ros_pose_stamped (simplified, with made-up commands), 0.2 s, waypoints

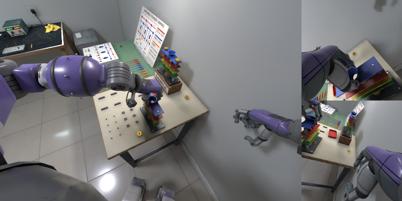R 327 -247 202, -7 16 -98, 91 42 0, 30, tips 16 16 107, 16 78 108, 6 44 74, -10 40 66. L 390 96 177, 9 1 -100, -68 73 -5, 27, tips 16 -26 124, 24 -68 126, 7 -67 125, -10 -43 56. Base. Camera 93 20 606, 56 16 -82, 27 -96 0
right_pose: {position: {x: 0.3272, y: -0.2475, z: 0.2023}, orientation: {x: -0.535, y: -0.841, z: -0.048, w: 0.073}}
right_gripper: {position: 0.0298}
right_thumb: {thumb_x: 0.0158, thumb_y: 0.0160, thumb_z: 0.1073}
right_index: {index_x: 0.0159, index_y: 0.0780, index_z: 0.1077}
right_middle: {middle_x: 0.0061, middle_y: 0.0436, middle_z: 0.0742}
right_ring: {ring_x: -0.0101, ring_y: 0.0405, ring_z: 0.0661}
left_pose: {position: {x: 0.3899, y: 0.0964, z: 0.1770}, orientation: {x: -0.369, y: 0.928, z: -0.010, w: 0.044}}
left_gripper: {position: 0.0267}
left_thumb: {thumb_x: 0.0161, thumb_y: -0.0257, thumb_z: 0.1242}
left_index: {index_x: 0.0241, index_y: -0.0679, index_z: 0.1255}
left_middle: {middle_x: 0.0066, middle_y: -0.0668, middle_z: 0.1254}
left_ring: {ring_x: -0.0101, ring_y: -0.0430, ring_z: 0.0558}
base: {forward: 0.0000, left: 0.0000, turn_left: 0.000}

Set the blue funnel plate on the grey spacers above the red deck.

right_pose: {position: {x: 0.3270, y: -0.2476, z: 0.2017}, orientation: {x: -0.535, y: -0.841, z: -0.048, w: 0.073}}
right_gripper: {position: 0.0302}
right_thumb: {thumb_x: 0.0152, thumb_y: 0.0158, thumb_z: 0.1069}
right_index: {index_x: 0.0157, index_y: 0.0781, index_z: 0.1077}
right_middle: {middle_x: 0.0061, middle_y: 0.0440, middle_z: 0.0733}
right_ring: {ring_x: -0.0101, ring_y: 0.0405, ring_z: 0.0662}
left_pose: {position: {x: 0.3898, y: 0.0965, z: 0.1661}, orientation: {x: -0.369, y: 0.928, z: -0.010, w: 0.044}}
left_gripper: {position: 0.0129}
left_thumb: {thumb_x: 0.0182, thumb_y: -0.0399, thumb_z: 0.1211}
left_index: {index_x: 0.0226, index_y: -0.0575, index_z: 0.1226}
left_middle: {middle_x: 0.0062, middle_y: -0.0588, middle_z: 0.1224}
left_ring: {ring_x: -0.0101, ring_y: -0.0417, ring_z: 0.0565}
base: {forward: 0.0001, left: -0.0003, turn_left: 0.000}
